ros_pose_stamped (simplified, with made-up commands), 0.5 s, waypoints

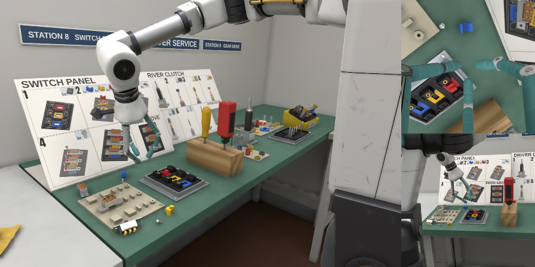R 574 -180 73, 17 -36 -92, 29 -87 39, 25, tips 0 -19 199, 17 9 199, -17 10 200. Camera 32 340 377, 52 -80 -30, -83 -55 4
pose: {position: {x: 0.5739, y: -0.1795, z: 0.0725}, orientation: {x: 0.966, y: 0.162, z: 0.054, w: 0.193}}
gripper: {position: 0.0252}
thumb: {thumb_x: 0.0000, thumb_y: -0.0187, thumb_z: 0.1994}
index: {index_x: 0.0167, index_y: 0.0093, index_z: 0.1994}
middle: {middle_x: -0.0165, middle_y: 0.0098, middle_z: 0.1997}

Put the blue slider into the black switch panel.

pose: {position: {x: 0.6169, y: -0.1506, z: 0.0584}, orientation: {x: 0.971, y: -0.056, z: 0.191, w: 0.133}}
gripper: {position: 0.0249}
index: {index_x: 0.0168, index_y: 0.0092, index_z: 0.1994}
middle: {middle_x: -0.0167, middle_y: 0.0098, middle_z: 0.1996}
